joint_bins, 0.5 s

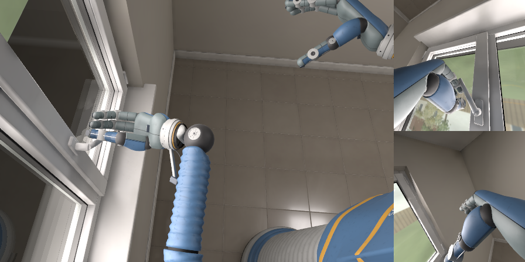R joints 146 42 51 136 33 59 -13, 672 -97 1663, 59 64 -49, 80 -53 27, 154, tips 26 -17 196, 37 167 199, 7 168 200, -22 168 194. L joints 71 49 110 100 8 81 116, 869 505 1482, 62 76 20, -55 24 80, 20, tips 27 -52 198, 35 -97 199, 7 -98 199, -22 -99 194. Torso joints 615. Camera 392 572 2264, 33 -34 -88, -66 -75 4

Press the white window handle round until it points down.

129 128 128 129 129 129 128 255 128 128 128 128 128 128 128 128 128 128 128 128 134 140 115 137 144 140 74 37 128 128 128 130 127 128 128 128 128 128 128 128 128
